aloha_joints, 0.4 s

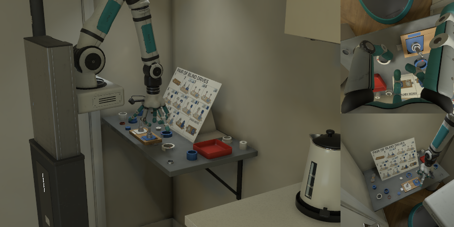R joints 2 24 145 2 12 -20, 358 -8 101, 0 1 -100, 96 28 0, 39, tips 0 -28 132, 111 -35 131, 16 22 132, -16 22 132, -113 -37 129. Torso joints 787. Base. Camera -678 -1673 792, 53 79 -31, 83 -56 -1
[0.037, 0.417, 2.522, 0.035, 0.204, -0.354, 0.25, 0.000, -0.028, 0.132, 0.111, -0.035, 0.131, 0.016, 0.022, 0.132, -0.016, 0.022, 0.132, -0.113, -0.037, 0.129, 0.787, 0.000, 0.000, 0.000]

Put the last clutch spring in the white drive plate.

[0.404, 0.503, 2.503, 0.004, 0.139, -0.853, 0.25, 0.000, -0.027, 0.132, 0.114, -0.036, 0.128, 0.016, 0.022, 0.132, -0.016, 0.023, 0.132, -0.113, -0.037, 0.129, 0.787, 0.000, 0.000, 0.000]
